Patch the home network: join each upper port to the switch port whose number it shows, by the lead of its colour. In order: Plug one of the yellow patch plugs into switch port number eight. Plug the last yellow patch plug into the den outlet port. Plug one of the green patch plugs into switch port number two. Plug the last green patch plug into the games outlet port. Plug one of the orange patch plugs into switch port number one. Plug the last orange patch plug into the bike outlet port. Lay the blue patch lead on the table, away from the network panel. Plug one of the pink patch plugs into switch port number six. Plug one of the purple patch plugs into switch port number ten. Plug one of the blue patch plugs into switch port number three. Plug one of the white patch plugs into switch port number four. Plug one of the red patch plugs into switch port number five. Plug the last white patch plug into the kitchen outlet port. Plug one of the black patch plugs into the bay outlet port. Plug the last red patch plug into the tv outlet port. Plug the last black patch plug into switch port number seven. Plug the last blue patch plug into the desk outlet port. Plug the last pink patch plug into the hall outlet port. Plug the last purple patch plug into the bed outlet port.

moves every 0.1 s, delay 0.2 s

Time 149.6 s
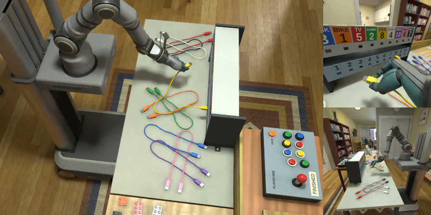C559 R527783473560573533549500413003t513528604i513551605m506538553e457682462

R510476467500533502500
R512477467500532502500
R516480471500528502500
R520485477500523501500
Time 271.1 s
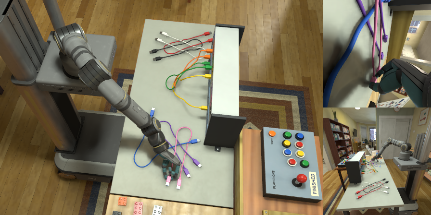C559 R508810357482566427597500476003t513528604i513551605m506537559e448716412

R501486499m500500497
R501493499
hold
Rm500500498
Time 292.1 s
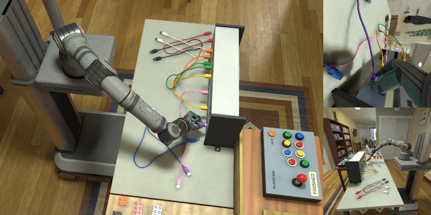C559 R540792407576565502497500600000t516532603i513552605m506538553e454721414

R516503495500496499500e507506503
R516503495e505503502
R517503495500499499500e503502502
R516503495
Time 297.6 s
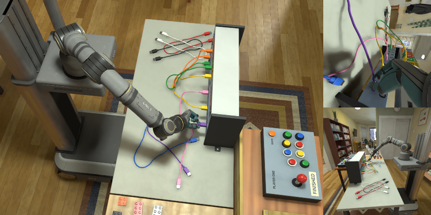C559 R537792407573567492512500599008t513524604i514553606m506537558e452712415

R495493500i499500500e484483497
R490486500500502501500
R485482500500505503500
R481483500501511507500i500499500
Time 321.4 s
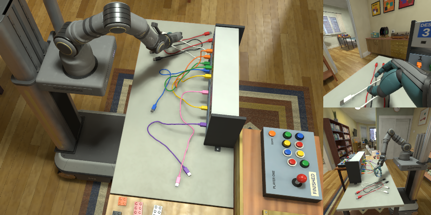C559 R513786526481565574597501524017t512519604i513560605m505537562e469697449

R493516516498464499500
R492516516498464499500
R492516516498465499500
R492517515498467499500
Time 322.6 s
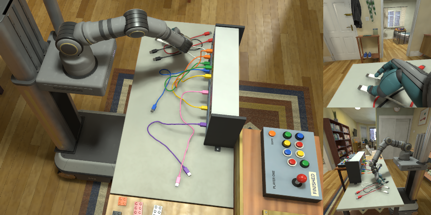C559 R506800535436568536549500587017t512519604i513560605m505537562e480716469

hold
hold
hold
R503501500
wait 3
R498509502500501500500i500499500
R493517504t500504499i500496499e499498495
R488525506t500502500i500499500e501504496
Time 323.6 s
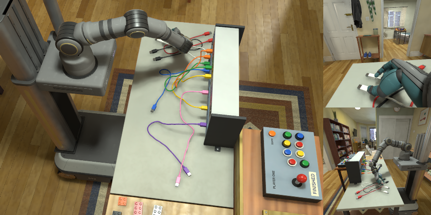C559 R506800536436568536549500587017t512519604i513560605m505537562e480716469

R487529507i500499500e502509495
R490526506t501505499i501496499m500500499e502508498
R493521505t500499500i500501500m500500501
Rt500503500i500497500m500500499
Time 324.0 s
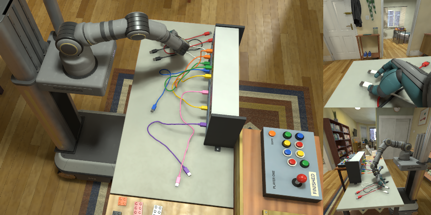C559 R502807537436568536550501587014t513521604i513558605m505537562e481721468

Rt500499501i500501501m500500501
Rt500501500i500499500
Rt500506499i500494499m500500498
R502502499t500504500i500496500m499500500
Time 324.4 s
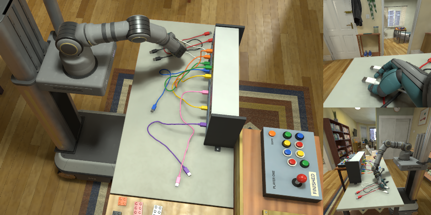C559 R500811539436568536550500587011t513523604i513557605m505537562e482722469

hold
Rt500502501i500498501m500500501
Rt500503500i500497500
Rt500504500i500495500
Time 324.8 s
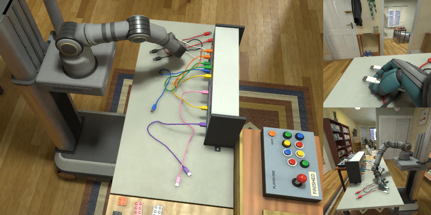C559 R500811538436568536550500587006t513526604i513553605m505537562e482722469

Rt500502499i500497499
Rt500506498i501493498m500500499
Rt501511496i502490496m500500497
hold
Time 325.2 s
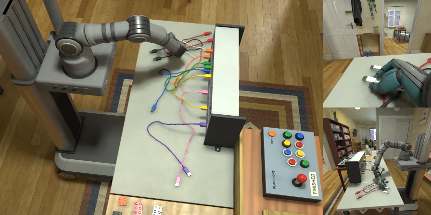C559 R500811538436568536550500587004t513527604i513551605m505537562e482722469

R502501500t501511497i502490497m500500497
R502494500m500500497
R502487500
R503481500m500500497
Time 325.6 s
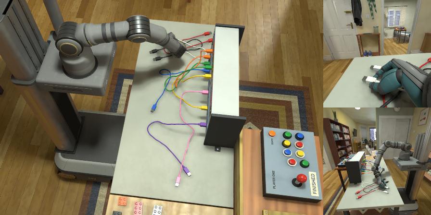C559 R500811538436568536550501587003t513529604i514551605m505537558e482722469

R502480500
R502486499
R502493499i501489496m500500498
hold
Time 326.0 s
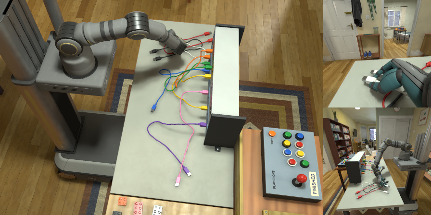C559 R501805538436568536550500587003t513529604i514551605m505537556e480717468

hold
R502501500m500501498
hold
R503500500500502500500
R504497499500506500500
R506493499500513499500
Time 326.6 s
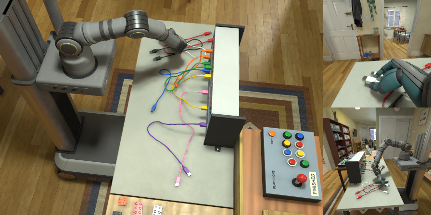C559 R501804538436568536550501587004t513528604i514551605m506538553e480716468

R509488498501521499500
R511484498501529500500e489475463
R513482497500533500500e487479453
R514482497500533500500e486489446
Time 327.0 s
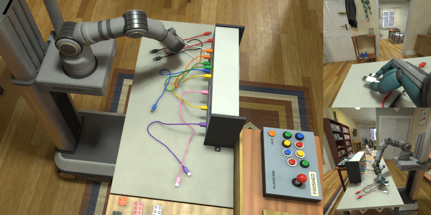C559 R502801539443568546563500578004t513528604i514551605m506538552e479711463

R513483496499530500500e486493451
R509485497499525501500e487490466
R505486498499523502500
R507486498499526502500
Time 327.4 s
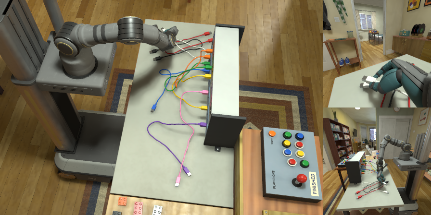C559 R507795539464569563586499551004t513528604i514551605m506538552e475709449

R512483497499532500500
R515481497499536499500
R517479496499537498500
R516478496499538499500
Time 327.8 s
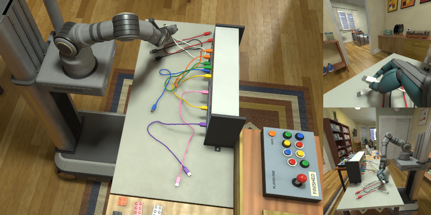C559 R508790539481568570597502525003t513528604i514551605m506538552e471697459

R515478498499537499500
R514478499499537499500
R514478500499537499500
R513478501499537499500
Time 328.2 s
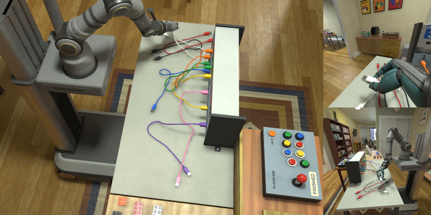C559 R513783539510569571599501485003t513528604i514551605m506538552e463686474

R512478500499537500500
R510480495500537500500
R508483485500537500500t502511497i501490497
R504489470499535500500
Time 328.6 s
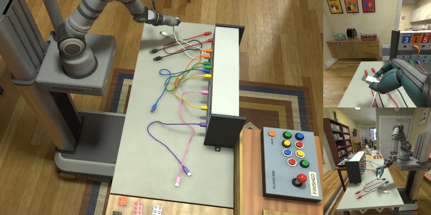C559 R518776538537570561585500448004t513528604i514551605m506538552e456683484

R500494456499534501500
R497497445499534501500
R496499438500534500500
R496500435500534500500
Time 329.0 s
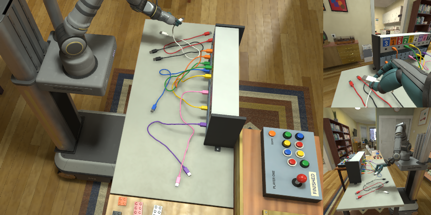C559 R519772528557570543560500420003t513529604i513552605m506538552e453681485

R497501434500534500500
R498501434500534500500
R500503434499532500500
R505507436499528501500
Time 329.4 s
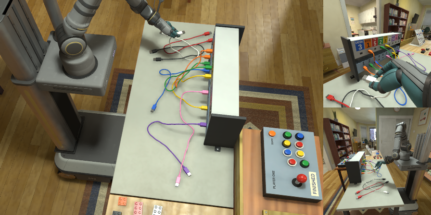C559 R518772508568571519527501404003t513529604i513552605m506538552e453680483

R513513439500523501500
R522520442500517501500
R528526447500512500500
R533533455500507500500
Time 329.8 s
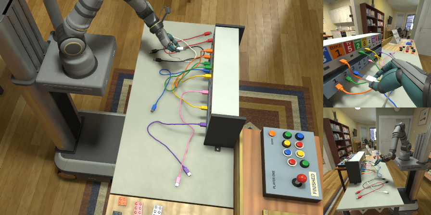C559 R520774487570571498497500400003t514529604i513552605m506538552e456682480

R534537463500504500500
R535539472500502500500
R534535478t500511496i502488496
R533526486
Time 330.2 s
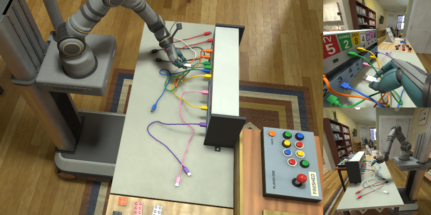C559 R529784472570571492488500401003t514529604i513552605m506538552e466691478

R529516491
R522509495
R515505497
R509503498
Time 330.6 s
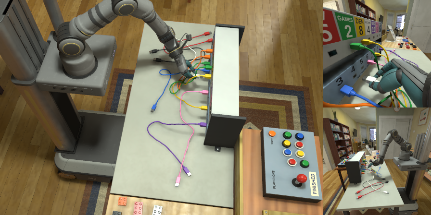C559 R540792467570571491487500401003t514529604i513552605m506538552e471698477

hold
hold
hold
R502501500500499498500
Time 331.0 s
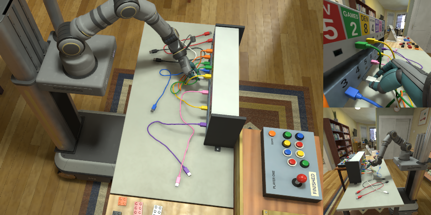C559 R541792467570571491488500401003t514529604i513552605m506538552e472699477

R501501501500498496500
R501501501499498495500
R501502502499498495500
R501502501
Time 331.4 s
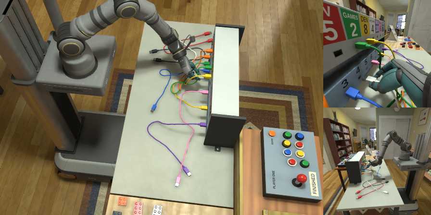C559 R541792467572569492489500401003t514529604i513552605m506538552e472699478

R501502500500499498500
hold
hold
hold
